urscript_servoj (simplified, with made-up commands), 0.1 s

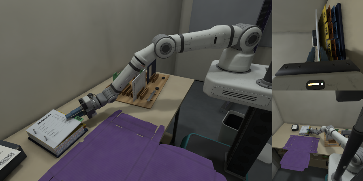R joints -38 87 50 137 44 -67, 683 621 79, 39 90 -18, 1 -20 -98, 17. Torso joints 596. Base. Camera 125 904 535, 46 -73 -51, -86 -51 -3
servoj([-0.6642, 1.5268, 0.8661, 2.3911, 0.7649, -1.1708])
rq_move(215)
set_torso([0.596])
set_base([0.000, 0.000, 0.0000])

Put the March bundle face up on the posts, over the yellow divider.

servoj([-0.6466, 1.4075, 1.1677, 2.4752, 0.9105, -1.3186])
